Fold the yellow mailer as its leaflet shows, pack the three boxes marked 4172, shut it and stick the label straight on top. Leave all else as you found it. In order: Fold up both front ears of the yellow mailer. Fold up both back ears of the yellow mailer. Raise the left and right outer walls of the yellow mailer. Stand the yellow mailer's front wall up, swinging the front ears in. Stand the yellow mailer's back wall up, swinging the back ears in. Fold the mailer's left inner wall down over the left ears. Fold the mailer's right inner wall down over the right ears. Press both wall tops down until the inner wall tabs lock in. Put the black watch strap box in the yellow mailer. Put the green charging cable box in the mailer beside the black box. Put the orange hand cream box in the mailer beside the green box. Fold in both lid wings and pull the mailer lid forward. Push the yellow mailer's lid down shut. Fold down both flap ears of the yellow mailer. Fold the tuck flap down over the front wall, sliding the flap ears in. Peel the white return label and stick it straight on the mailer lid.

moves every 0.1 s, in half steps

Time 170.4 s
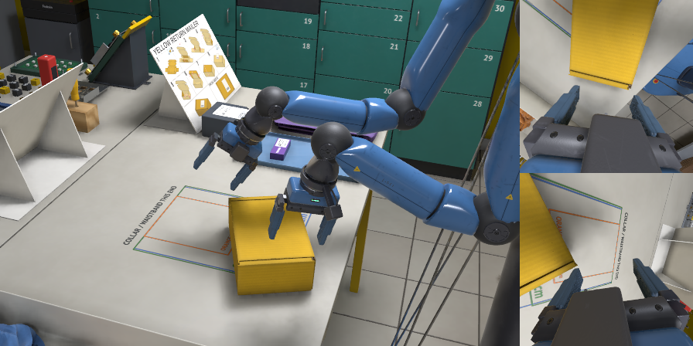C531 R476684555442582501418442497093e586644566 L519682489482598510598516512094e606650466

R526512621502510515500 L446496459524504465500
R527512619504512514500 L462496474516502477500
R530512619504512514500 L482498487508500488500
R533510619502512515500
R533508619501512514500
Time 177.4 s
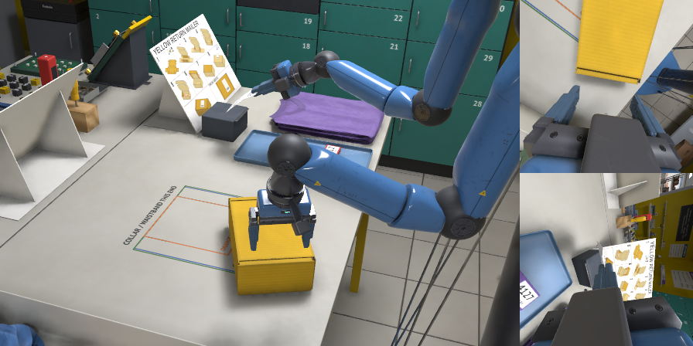C531 R498671646415548524454412513000e607649582 L512682484497598520599500512094e590648467

R512500371500486500500
R514500369500486500500
R515498370500486500500
R515498370499486499500
R514500369499486499500
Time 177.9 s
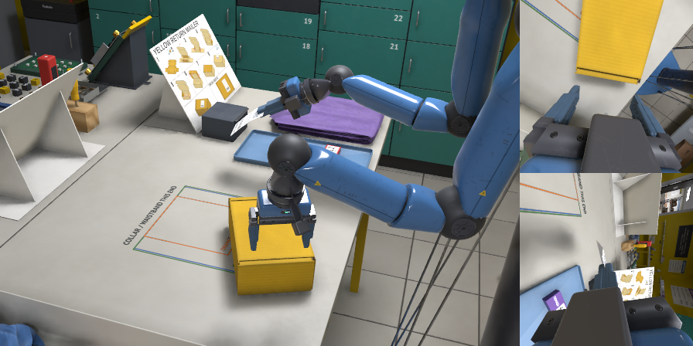C531 R502670611414549514452413507000e624650570 L512681484497598520599500512094e590648467

R514500369500486500500
R512500371500486500500
R514500369499484499500
R514500369497484500500
R514498369499486501500
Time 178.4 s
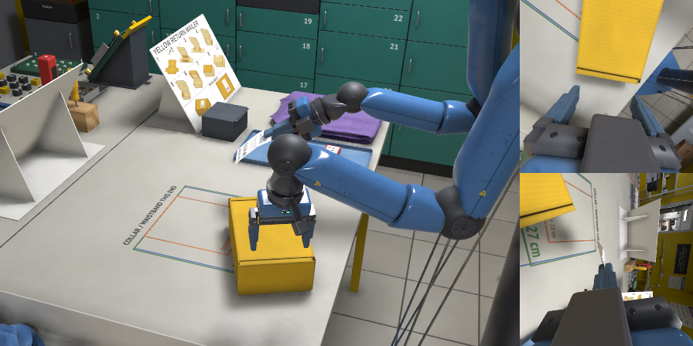C531 R506670575413549503451413501000e637648571 L512681484497598521599500512094e590648467

R514500369500486500500
R514500369499486499500
R513500366499486499500
R514504369499486499500
R512508376499488499500
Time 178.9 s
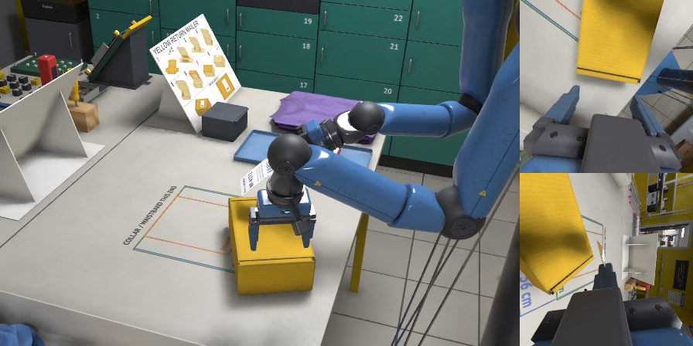C531 R510670540413549493451413496000e634648579 L512681485497598520599500512094e590648467

R511514396499490499500
R508520426
R504518457
hold
R500500497500500500500
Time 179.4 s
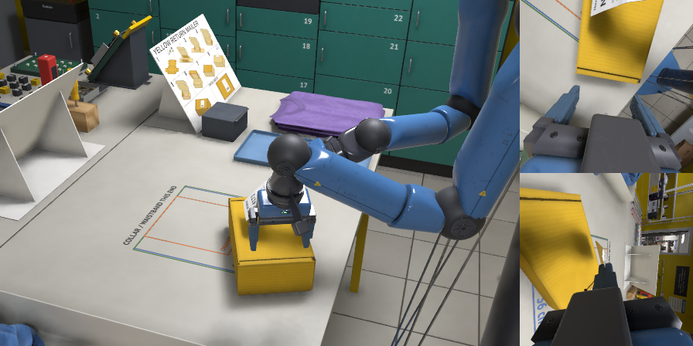C531 R512674527414550490451413495000e627649579 L512682484497598521599500512094e590648467

hold
hold
R500522500 L491504519500500500460
R500542500 L482506538500500500460
R500546500 L477508549500500500460
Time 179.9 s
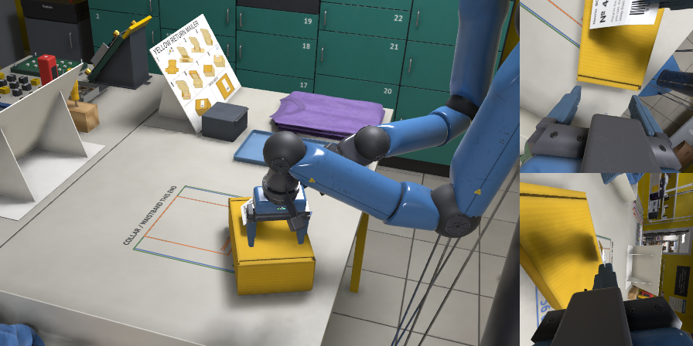C531 R512679527414550490451413494000e627649579 L510682490497598520599500512081e588648468

R501540501 L474510555500500500460
R509532502500498500500 L474510558500500500460
R514528502 L476510556501500501460
R516528501 L476510556501500501473
R516526501 L476510556
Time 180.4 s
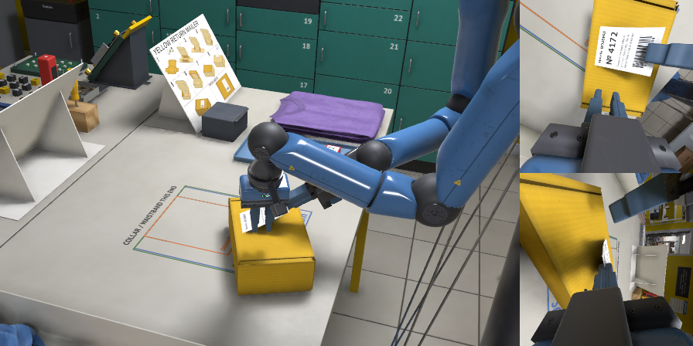C531 R514688527414549489451413494000e629649580 L503686506497598521599500512018e581645472

R511528502 L479510556
R509530502 L484512556
R506526500 L490514559
R504520501 L493514561
R503510500 L496516558
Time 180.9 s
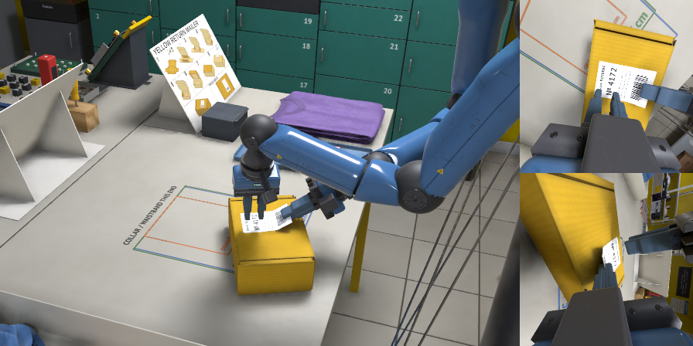C531 R516695527414550489451413494000e629649581 L499690522497598521599500512018e575643479

L495518553
R500500500 L500526535
L501530517
L502530507
L501526501
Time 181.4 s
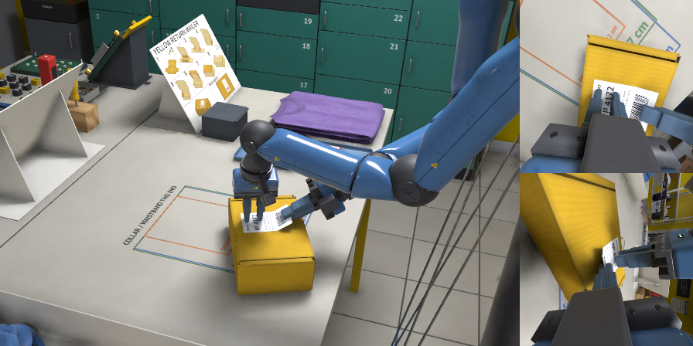C531 R516695527414550489451413494000e629649581 L499697529497598521599500512018e573641482

L501516499
hold
hold
R500494500500500500512
R500490500
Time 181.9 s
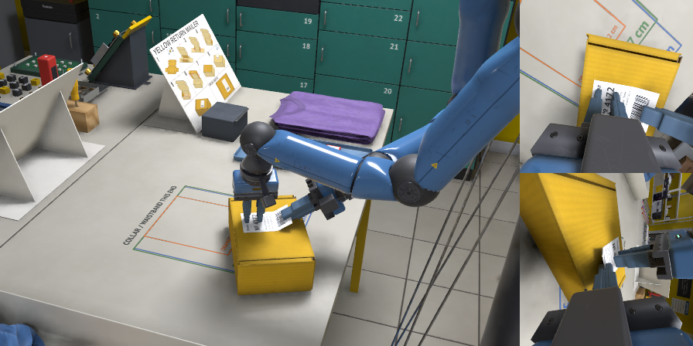C531 R516695527414550489450414494001e629649581 L499697529497598521599500512018e573641482

R500488500
R506494500
R517492502
R527486506
R535482513
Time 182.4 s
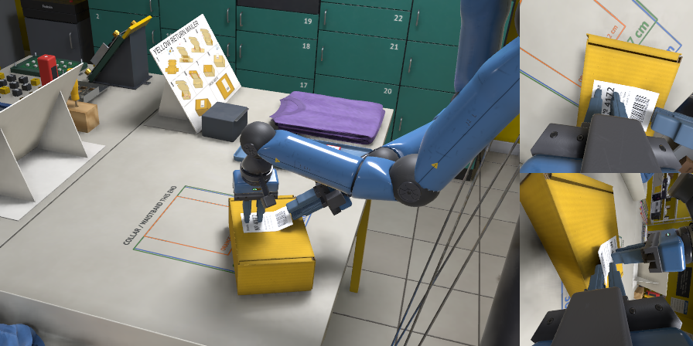C531 R521691528414550489451413494012e632648583 L499697529497598521599501512018e573641482

R535480524 L504506498
R533478547 L513496501
R532476566 L528484501
R526476564 L551484506
R522480550 L571494508
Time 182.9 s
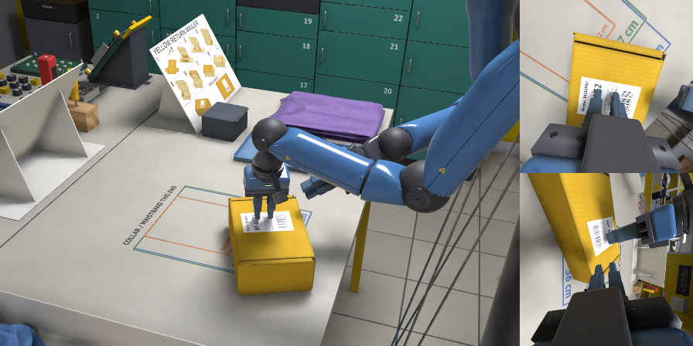C531 R529686542414550489450413494012e645644590 L507695530497598521599500512018e578644481

R514490526 L558510507
L533522503
L510518501
L499506501
L498492511
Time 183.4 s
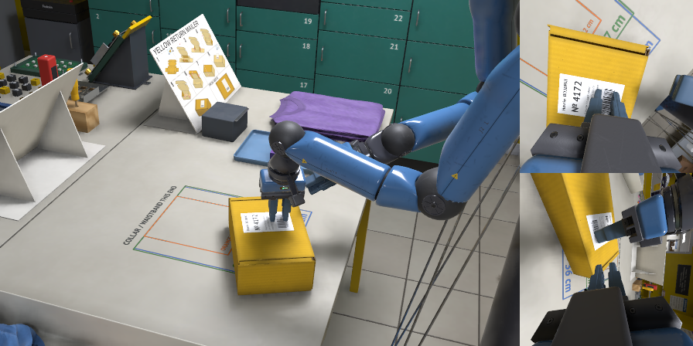C531 R530685544414550489451413494012e649643591 L514697530497598521599500512018e585646479

R499500501 L497480524
L496494531
L497518527
L498520514
L497506506
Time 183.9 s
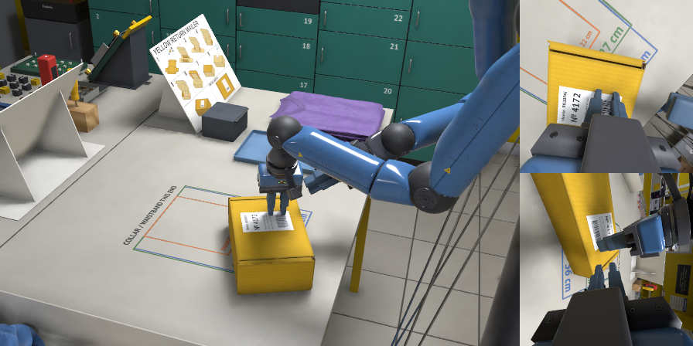C531 R530685544414550489451413494012e649643590 L513697536497598521599501512018e582645482

L490496499
R497500500 L474484498
L447484495
L429494492
L443510491
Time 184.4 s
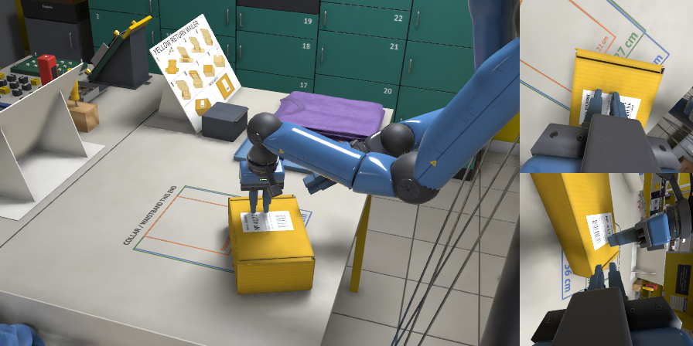C531 R530685544414550489451413494012e649643590 L501695535497598521599500512018e574641484

L470520494
L490516496
hold
L502496489
L503484476
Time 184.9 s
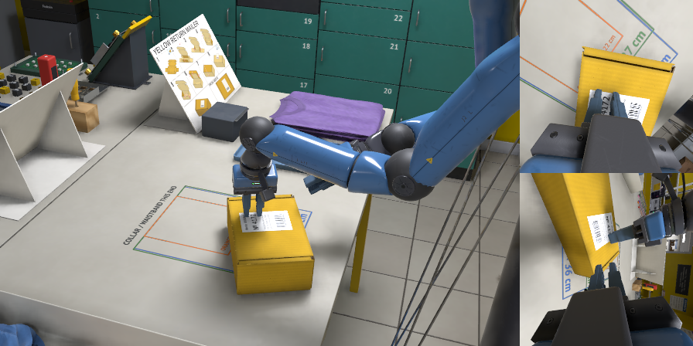C531 R530685544414550489451413494012e649643590 L499696533497598521599500512018e571640485

L505484456
L508496440
L508512450
L506520473
L504516490
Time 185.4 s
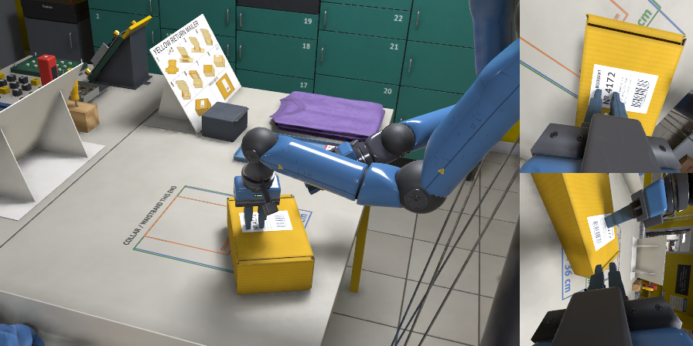C531 R530685544414550489451413494012e649643590 L500697522497598521599501512018e575643479

L501506499
L511496499
L526484502
L551484506
L571496508
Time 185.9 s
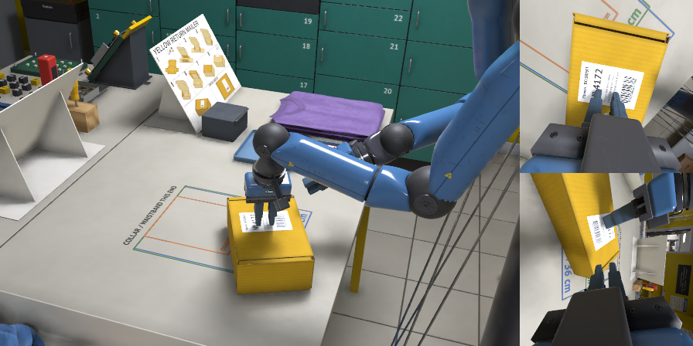C531 R530685544414550489451413494012e649643590 L508695523497598521599500512018e580645478

L560512506
L533520506
L510516504
L501508501
hold
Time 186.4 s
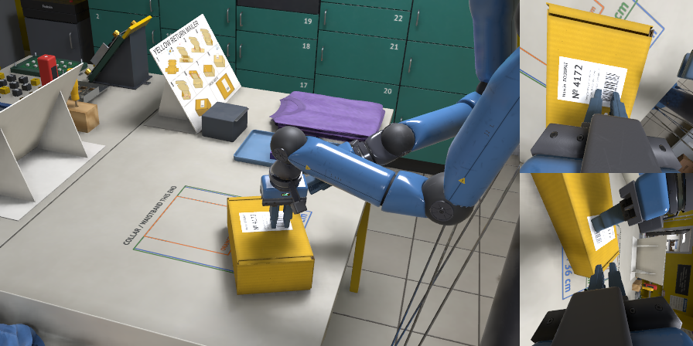C531 R530685544414550489451413494012e649643590 L514697524497598521599501512018e587647476

hold
hold
hold
hold
R499500501
R497502503
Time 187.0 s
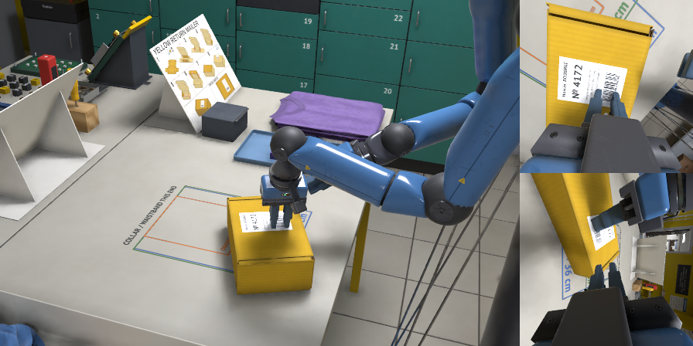C531 R530685544414550489451413494012e649643590 L514697524497598521599501512018e587647476

hold
hold
hold
R498492514500500500540 L501486501500500500540
R496486529500500500540 L501464496500500500540
R495482538500500500540 L496452478502496504540
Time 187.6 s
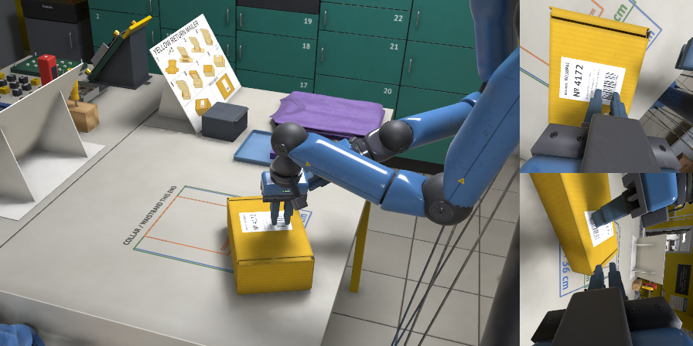C531 R529684547414550489451413494014e651643589 L514694524497598521599501512018e587647476

R496480543500500500540 L495454455505494507540
R495478550500500500531 L495456428508490512540
R494476554 L491456408508488518528
R495476550 L490458401508486518500
R495480541 L490462407508488518500
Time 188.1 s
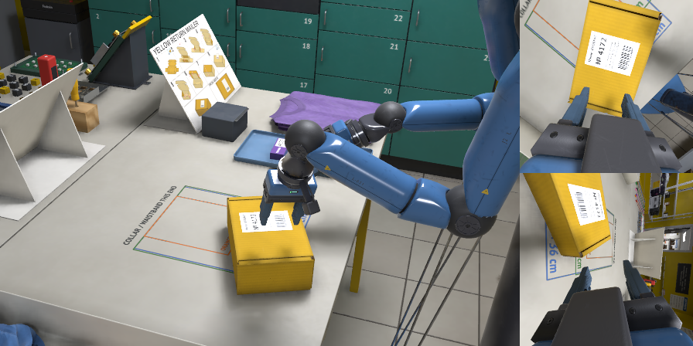C531 R528678560414550489450413494060e657641578 L512681504482595526597512522060e596649468

R495484536 L492470428506490514500
R496488529 L495478452505492510500
R498492517 L495490476
hold
R499500501 L500500500
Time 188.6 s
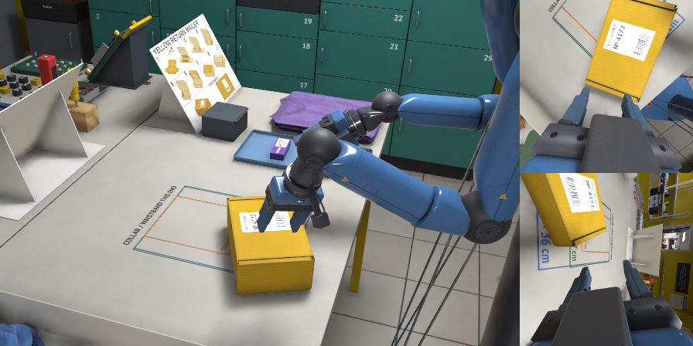C531 R527675566414550489450413494060e658641572 L511677492473592528594519528060e601650466

hold
hold
hold
R501500499
hold
R501500499
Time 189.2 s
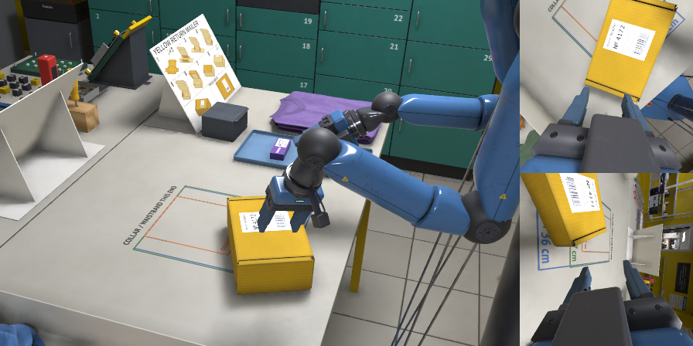C531 R527675566414550489450413494060e658641572 L511676492474592528594518528060e601650466

hold
hold
hold
hold
hold
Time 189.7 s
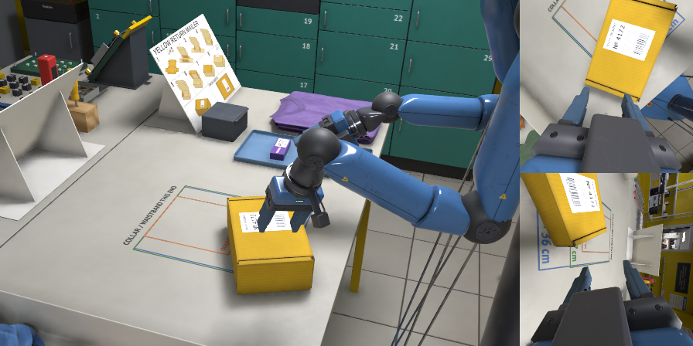C531 R527675566414550489450413494060e658641573 L511676492474592528594518528060e601650466

hold
hold
hold
hold
hold
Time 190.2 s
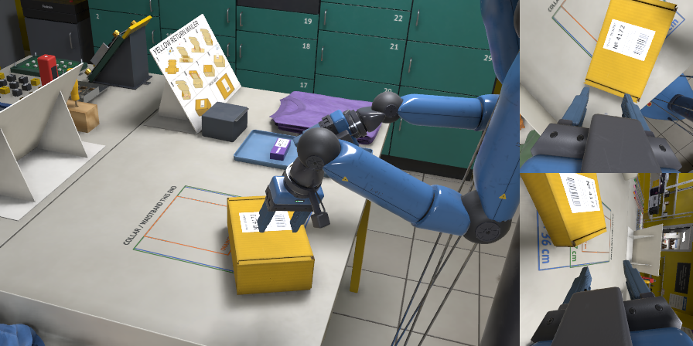C531 R527675566414550489450413494060e658641573 L511676492474592528594518528060e601650466

done
